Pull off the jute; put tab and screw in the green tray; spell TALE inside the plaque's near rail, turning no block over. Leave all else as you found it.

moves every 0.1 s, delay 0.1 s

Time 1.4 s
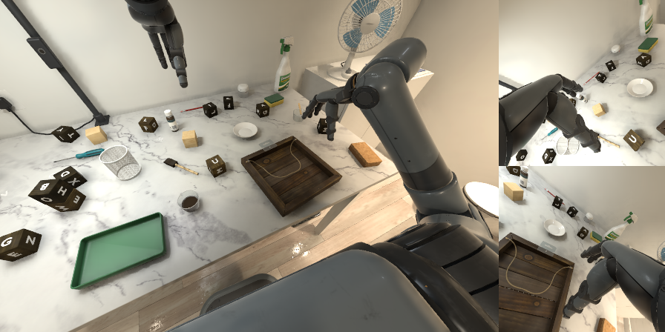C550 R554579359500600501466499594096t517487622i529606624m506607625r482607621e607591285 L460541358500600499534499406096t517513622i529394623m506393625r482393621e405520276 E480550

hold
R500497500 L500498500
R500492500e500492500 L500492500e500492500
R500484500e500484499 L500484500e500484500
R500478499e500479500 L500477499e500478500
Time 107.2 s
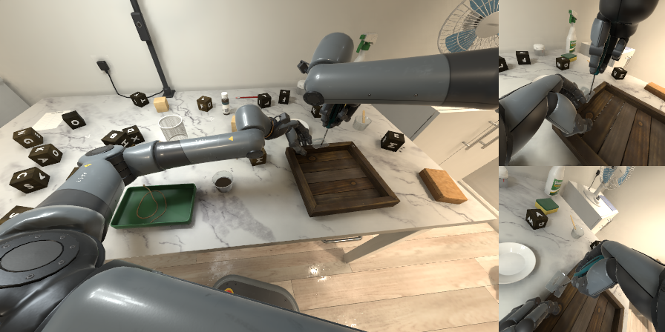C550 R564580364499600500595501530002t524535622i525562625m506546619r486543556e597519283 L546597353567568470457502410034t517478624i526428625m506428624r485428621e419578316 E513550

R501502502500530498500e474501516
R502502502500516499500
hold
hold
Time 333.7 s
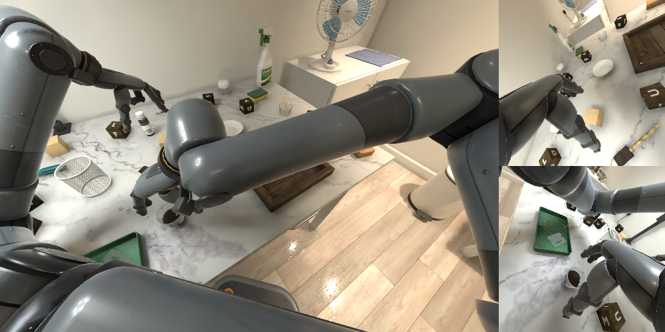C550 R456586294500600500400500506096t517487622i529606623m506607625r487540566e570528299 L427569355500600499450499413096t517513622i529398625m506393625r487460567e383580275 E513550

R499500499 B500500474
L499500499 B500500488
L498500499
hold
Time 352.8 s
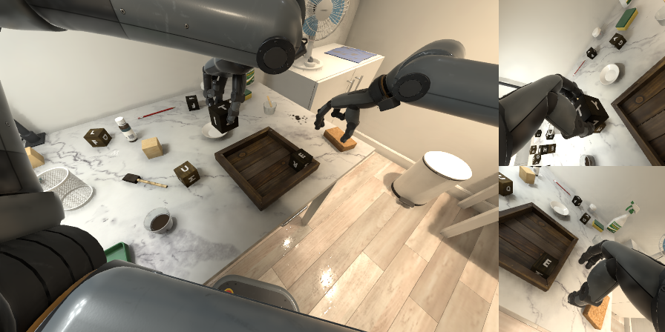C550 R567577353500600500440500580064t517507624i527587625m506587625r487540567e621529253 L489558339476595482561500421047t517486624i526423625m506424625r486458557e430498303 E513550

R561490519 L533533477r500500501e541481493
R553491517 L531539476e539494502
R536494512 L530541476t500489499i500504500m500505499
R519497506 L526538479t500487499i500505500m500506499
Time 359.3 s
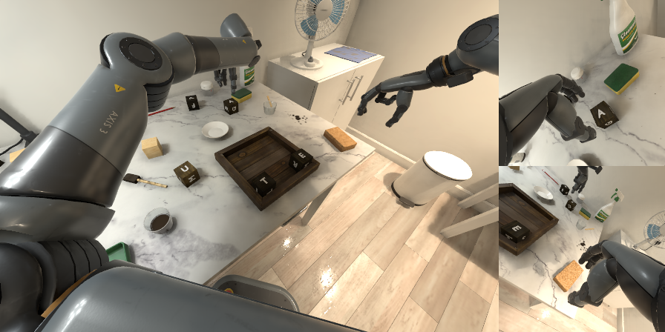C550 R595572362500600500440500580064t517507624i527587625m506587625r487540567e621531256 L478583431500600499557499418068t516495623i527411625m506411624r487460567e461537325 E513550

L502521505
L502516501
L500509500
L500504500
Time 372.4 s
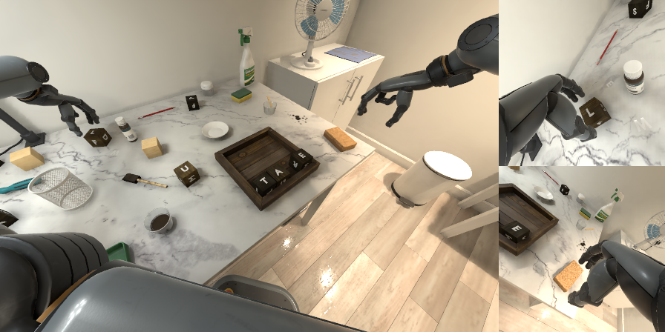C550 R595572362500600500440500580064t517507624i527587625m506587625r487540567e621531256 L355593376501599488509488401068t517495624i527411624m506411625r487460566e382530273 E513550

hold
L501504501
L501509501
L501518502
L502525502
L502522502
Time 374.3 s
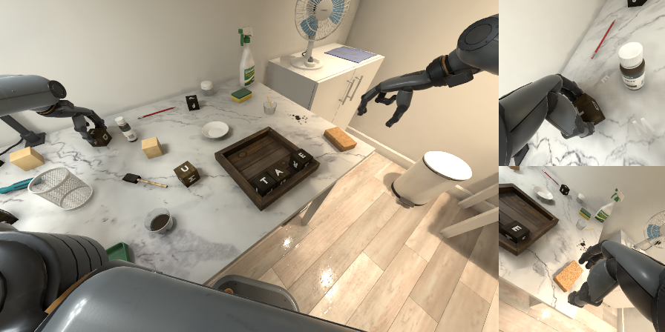C550 R595572362500600500440500580064t517507624i527587625m506587625r487540567e621531256 L355603377501599488509488401046t517485623i526423625m506423624r487460565e383530277 E513550

Lt502471493m500515496r500500497
Lt502477496i499513498m500512497r500500497
Lt502483498i499510499m500509499r500500497
Lt501488499i499508499m500507499r500500497
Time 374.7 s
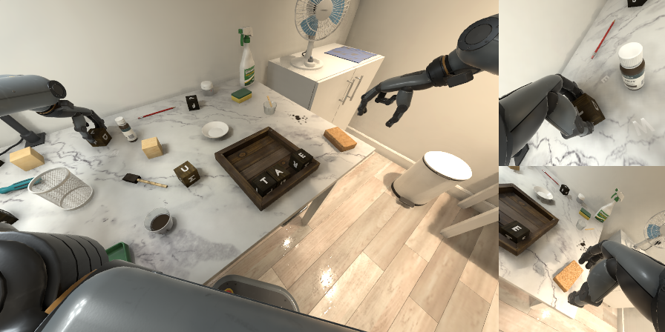C550 R595572362500600500440500580064t517507624i527587625m506587625r487540567e621531256 L355603377501599488509488401045t517485623i526423625m506423624r487460562e383530277 E513550

L500499500t501493499i500506499m500505499
L500493500t501494499i500504499m500503499r500499498
L500484500t501495500i500503500m500502500
L500467499t501492500m500503500r500499500
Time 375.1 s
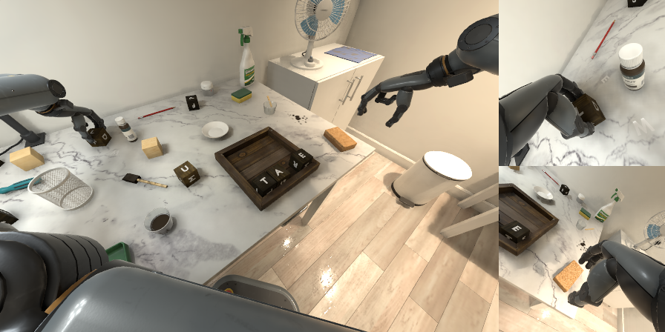C550 R595572362500600500440500580064t517507624i527587625m506587625r487540567e621531256 L355601377501599488509488401047t517487623i526423624m506423625r487459558e383530276 E513550

L500452499500499500500t501488499i500506500m500505499r500499500
L502446499t501487498i499507499
L507448500t501489499r500499499
L521459500500498499500t501491499i500506499
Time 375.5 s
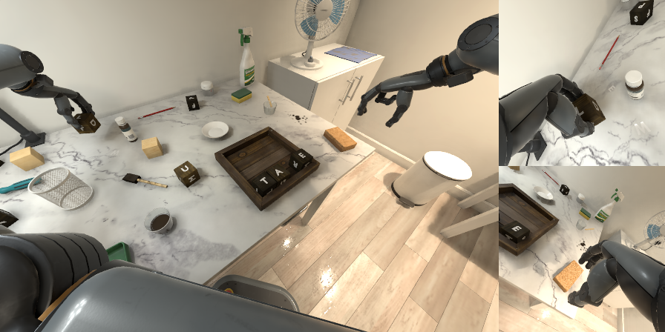C550 R595572362500600500440500580064t517507624i527587625m506587625r487540567e621531256 L356581377501599488510488401047t517486624i526423625m506423625r487458558e382529273 E513550

L536471500500497500500t501492499i500505499m500504499r500499499
L550482499500495500500
L560488499500494500500
L563491499499494500500t501490499
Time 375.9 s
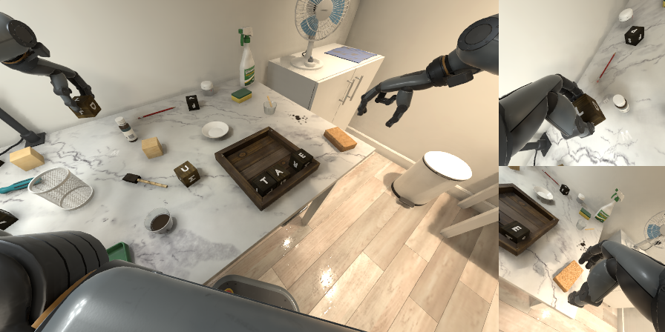C550 R595572362500600500440500580064t517507624i527587625m506587625r487540567e621531256 L370570377502599489515489402047t517487623i526423625m506423625r486457557e381529269 E513550

L564492500499495499500t501489499m500505499
L564492500500495499500i500506499
L563492500500494500500
L563492499500494500500
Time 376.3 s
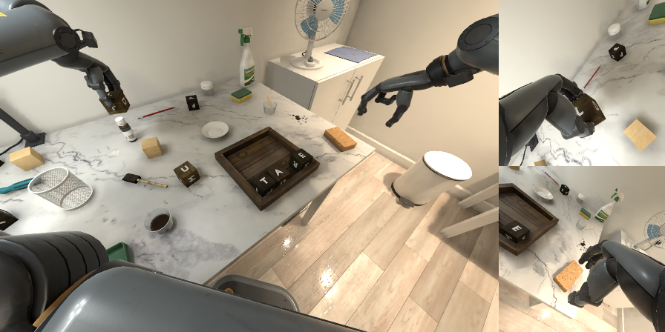C550 R595572362500600500440501580064t517507624i527587625m506587625r487540567e621531256 L401566376503599489524488404047t517487623i526423624m506423625r486457557e382528271 E513550

L563492499500494499500
L563493498500494499500e513486522
L562495496500495500500
L561496493500495500500
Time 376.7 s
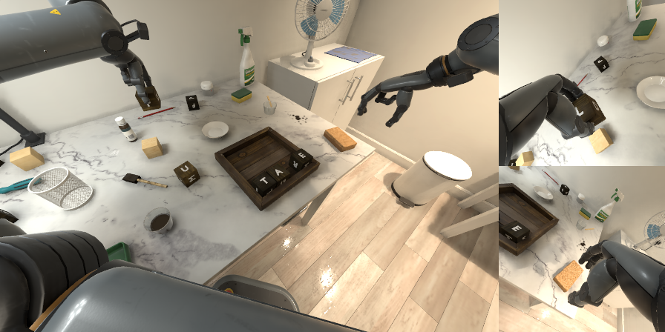C550 R595572362500600499440501580064t517507624i527587625m506587625r487540567e621531256 L429563375504599489533489406047t517487623i526423624m506423625r486457557e388522281 E513550

L560502489499494499500
L560505484500495499500
L559508480500495499500e521485521
L558511478500495500500e525484522
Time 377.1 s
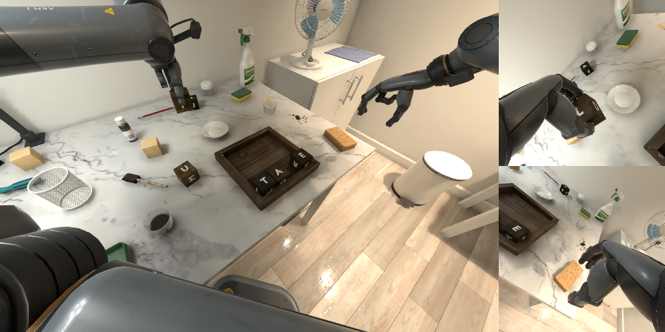C550 R595572362500600500440501580064t517507624i527587625m506587625r487540567e621531256 L455564370505599489541488409047t517487623i526423624m506423625r486457557e396516291 E513550

L558511477500495500500e529485524
L558512477500495499500t500490500e533486525
L558512477499495499500e538486525
L557512477499495499500e542488524
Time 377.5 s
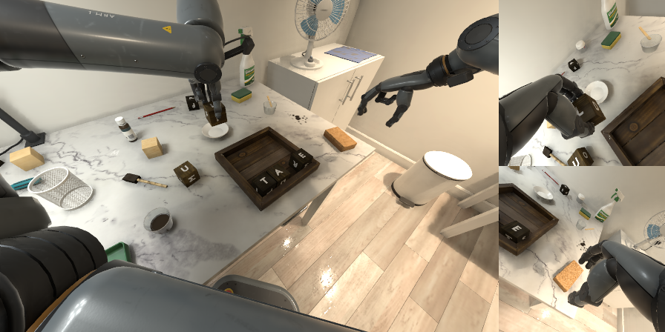C550 R595572362500600500440500580064t517507624i527587625m506587625r487540567e621531256 L478569361506599490547488413047t517487624i526423624m506423625r486457557e406511299 E513550

L558512476500495499500e547489522
L557511477500495500500e551491520
L557511477500495500500t501491499i500504500m500504499e554494517
L557512477500495499500e556497514
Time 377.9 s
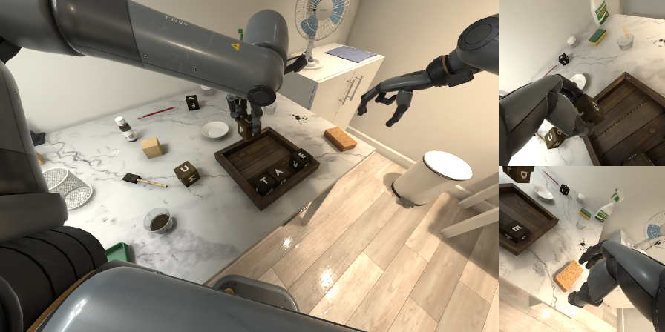C550 R595572362500600500440500580064t517507624i527587625m506587625r487540567e621531256 L506575349506599490555488417047t517487624i526424624m506423625r486457557e433506310 E513550

L554512478500495499500e554500510
L544512481500496499500t501492499m500504499e546502506
L532512486500498499500
L517512493500499499500
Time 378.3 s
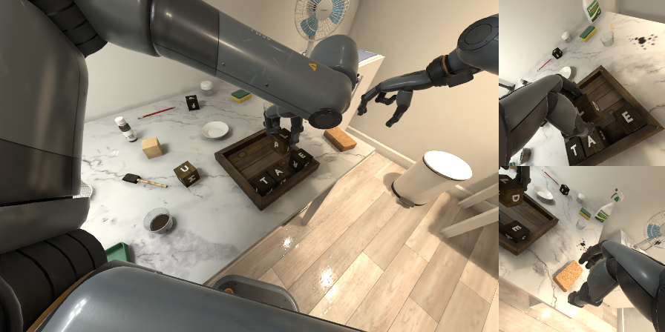C550 R595572362500600500440500580064t517507624i527587625m506587625r487540567e620531256 L526580341507599491560488421047t517487624i526423625m506423625r486457557e449506313 E513550

L505511498t501490499i500505499
L500508500t501489499i500506499
L500505500
L500502500t501490499m500505499
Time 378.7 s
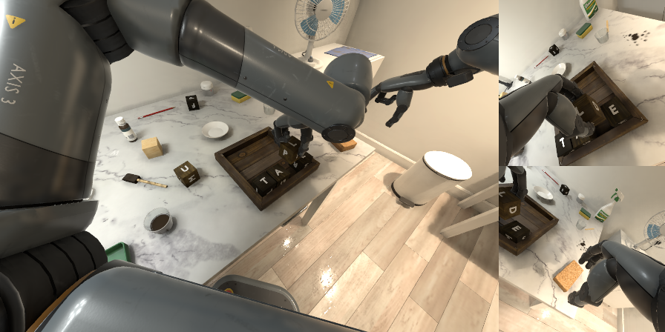C550 R595572362500600500440500580064t517507624i527587625m506587625r487540567e621531256 L530585339508599491561488422047t517487624i526423625m506423625r486457557e455508314 E513550

hold
hold
L499501500
L499502499
L499504497500500501500
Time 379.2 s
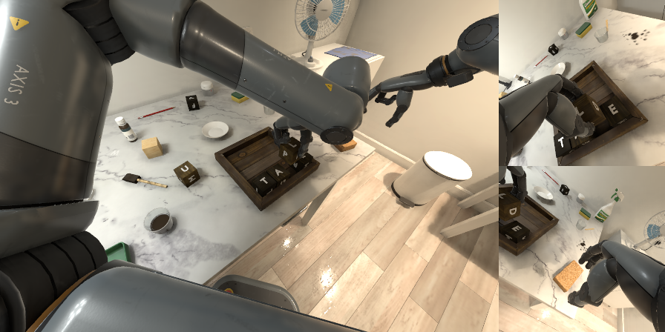C550 R595572362500600500440500580064t517507624i527587625m506587625r487540567e621531256 L530586339508599491561488421047t517487624i526423625m506423625r486457557e455508315 E513550

L499506496
L500510497
L501515497
L501520498
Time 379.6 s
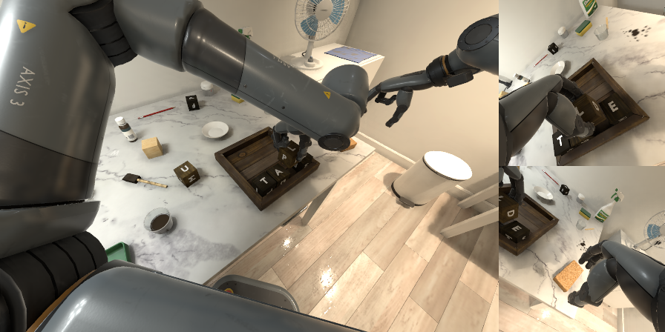C550 R595572362500600500440500580064t517507624i527587625m506587625r487540567e621531256 L530589338507599491561488422047t517487624i526423625m506423625r486457557e455509315 E513550

L501522498
L501521498
L501517498
L501512498e506502500
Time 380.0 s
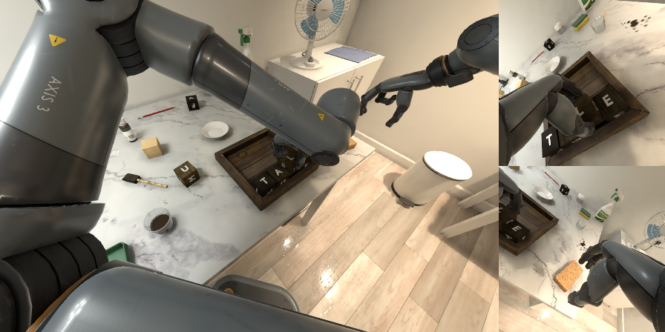C550 R595572362500600500440500580064t517507624i527587625m506587625r487540567e621531256 L530598337507599491561488422047t517487624i526423625m506423625r486457557e458513317 E513550

L501508498e505500499
L501504498e503501500
L501502498t500493499i500504499m500503499
Lt500498500i500501500m500501500
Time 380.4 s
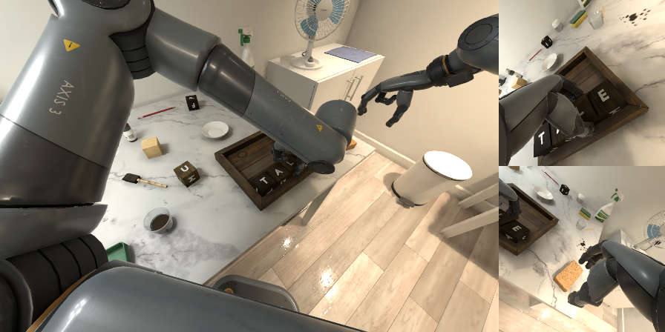C550 R595572362500600500440500580064t517507624i527587625m506587625r487540567e621531256 L531602336507599491561488421047t517487624i526423625m506423625r486457557e460514317 E513550

Lt500501500i500499500m500499500
Lt500501500i500499500m500499500
Lt500501500i500498500m500498500
Lt500502500i500497500m500497500
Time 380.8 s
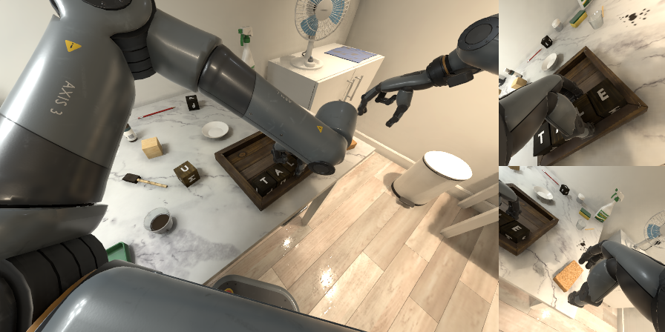C550 R595572362500600500440500580064t517507624i527587625m506587625r487540567e621531256 L531602336507599491561488421051t517489624i526422624m506422625r486457557e460514317 E513550

Lt500505500i501494500m500493500r500501501
Lt500506500i501492500m500492500r500501505
Lt500503500r500503507
Li500497500r500502507
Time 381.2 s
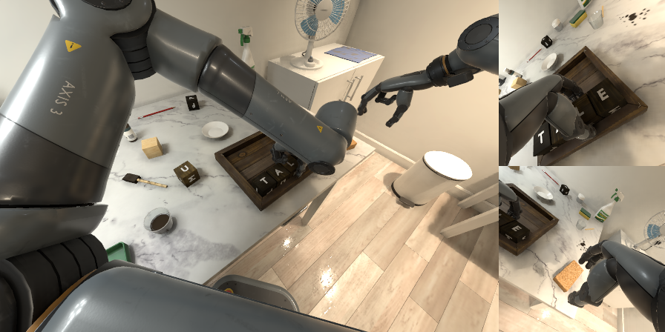C550 R595572362500600500440500580064t517507624i527587625m506587625r487540567e621531256 L531602336507599491561488421063t517494624i527415625m506414625r487458560e460514317 E513550

hold
Lr500500503
L500500500
hold
hold
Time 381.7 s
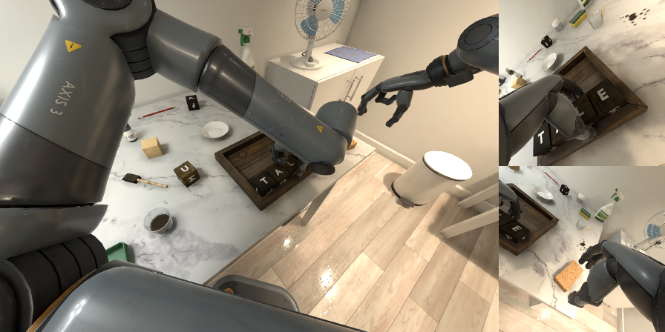C550 R595572362500600500440500580064t517507624i527587625m506587625r487540567e621531256 L531602336507599491561488421064t517494624i527413625m506413625r487460567e460514317 E513550

L500494500
L500485500
L499469500
L497457502
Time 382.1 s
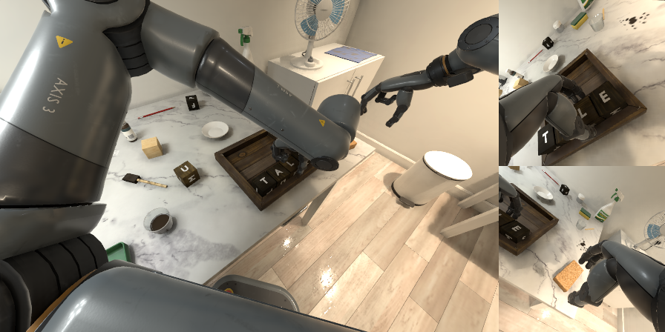C550 R595572362500600500440500580064t517507624i527587625m506587625r487540567e620531256 L531595336507599491561488421064t517494624i527413625m506413625r487460567e458511316 E513550

L490456508500500501500
L480465516501501501500
L468476527502501502500e470491494
L458484536502500502500e466495495
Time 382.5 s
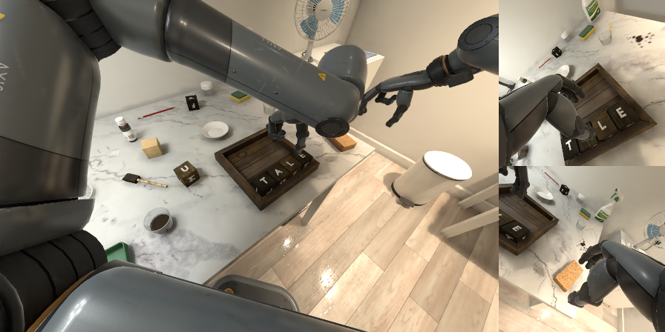C550 R595572362500600500440500580064t517507624i527587625m506587625r487540567e620531256 L523580343506600492560490421064t517494624i527413625m506413625r487460567e447506313 E513550

L454488539502500502500e463500496
L453490539503500502500e465503495
L453491539503500503500e468504494
L453490540503500503500e470505494
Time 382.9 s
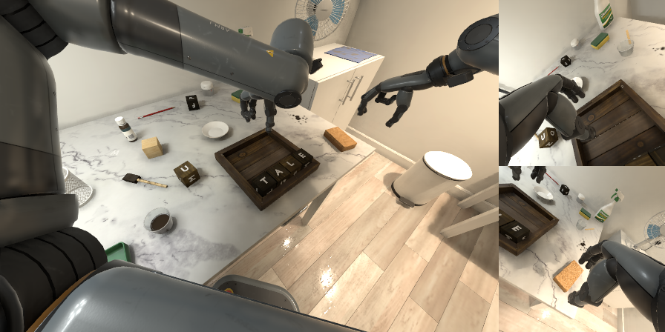C550 R595572362500600500440500580064t517507624i527587625m506587625r487540567e621531256 L505575359504600495560494420064t517494624i527413625m506413625r487460567e435506312 E513550

L454490539503500502500e473505494
L457491536503500502500
L469493526
L482496515502500501500
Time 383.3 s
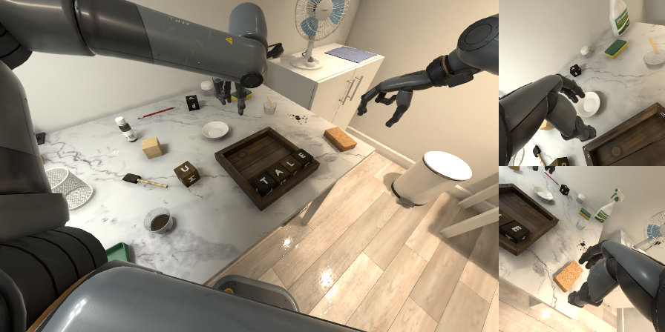C550 R595572362500600500440500580064t517507624i527587625m506587625r487540567e621531256 L485571376501600499560499420064t517494624i527413625m506413625r487460567e422509308 E513550

L493498506
L498499502
hold
hold
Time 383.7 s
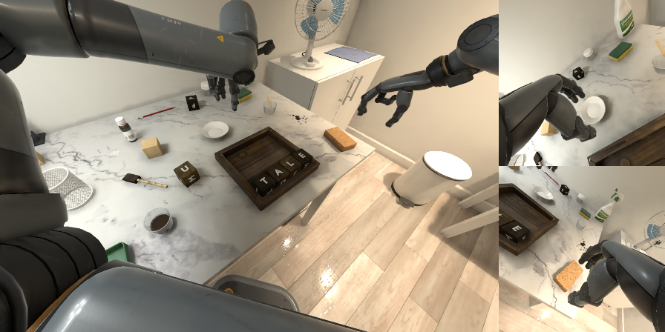C550 R595572362500600500440500580064t517507624i527587625m506587625r487540567e621531256 L483570378500600500560500420064t517494624i527413625m506413625r487460567e421510308 E513550

hold
hold
hold
hold
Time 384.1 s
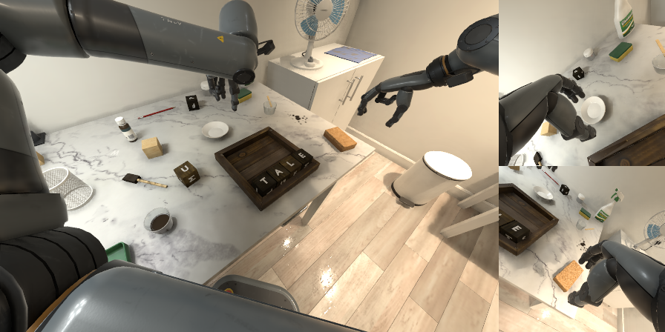C550 R595572362500600500440500580064t517507624i527587625m506587625r487540567e621531256 L483571378500600500560500420064t517494624i527413625m506413625r487460567e421510308 E513550

hold
hold
hold
hold
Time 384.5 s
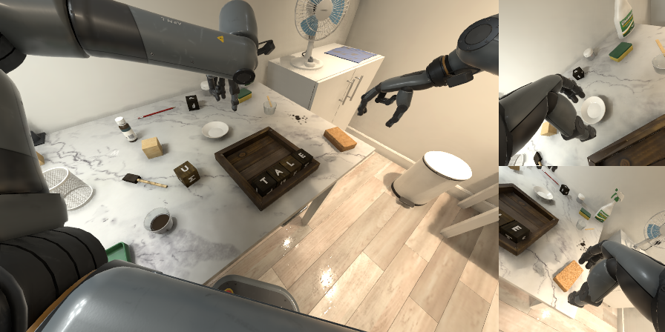C550 R595572362500600500440500580064t517507624i527587625m506587625r487540567e621531256 L483571378500600500560500420064t517494624i527413625m506413625r487460567e421510308 E513550

done
